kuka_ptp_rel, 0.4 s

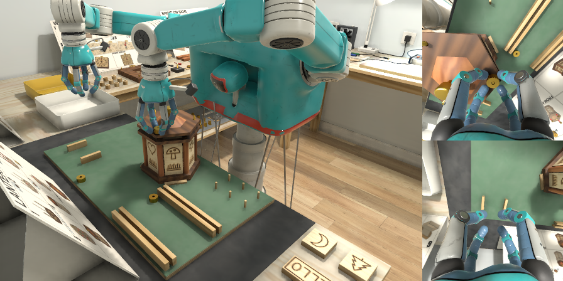R joints 88 54 -60 90 97 -104 3, 497 -216 206, -1 0 -100, 60 80 -1, 30, tips 0 -22 123, 21 0 123, 0 22 123, -21 0 123. L joints 114 39 -94 96 -65 75 151, 438 61 172, 0 0 -100, 22 98 1, 27, tips 0 20 124, 20 0 123, 0 -20 123, -21 0 123. Torso joints 379. Base. Camera 836 662 524, -61 -63 -48, -73 68 2

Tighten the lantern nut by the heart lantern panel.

R: GRIP(30.3)
L: PTP_REL {A1 0.61, A2 0.02, A3 -0.81, A4 0.02, A5 0.64, A6 -0.52, A7 7.80}
L: GRIP(27.1)
